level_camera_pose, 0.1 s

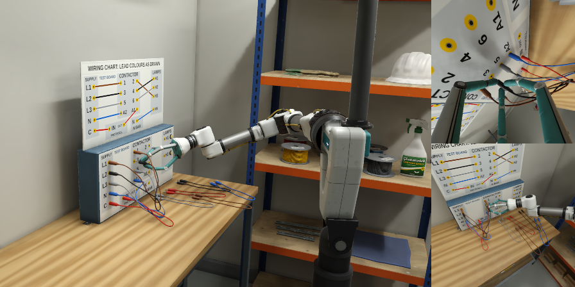R -264 494 1622, -80 30 -52, 58 18 -80, 14, tips 0 -20 199, 10 3 196, -10 2 196. Base. Camera 1525, 1 24 97, 100 -5 0
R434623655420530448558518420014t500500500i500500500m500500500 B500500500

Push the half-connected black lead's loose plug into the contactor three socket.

R431623656421531448559516421000i485497495m515499495
